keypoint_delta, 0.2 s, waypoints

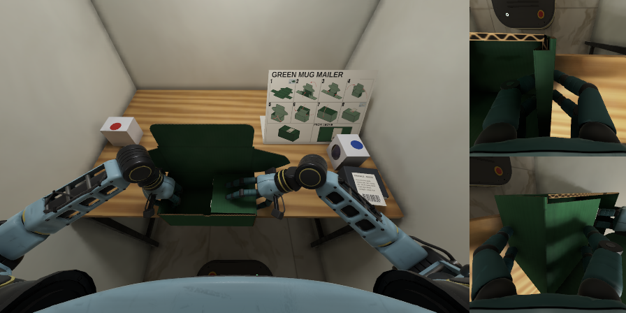R 30 511 212, -69 72 1, -72 -69 1, 104, tips 19 -59 131, 19 61 131, -19 65 132, -19 -60 131. L -210 546 216, 6 100 0, -100 6 0, 2, tips 18 11 130, 19 -7 130, -19 -7 130, -19 11 130. Base. Head 0 54. Camera 1386, 0 81 58, 100 0 0

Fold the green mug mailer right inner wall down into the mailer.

R496497503502499501506508501t500504500i500497501m500495501r500505502 L500508500505500499496500499t500471482i500542462m500541463r500457464 B500500500 E501500
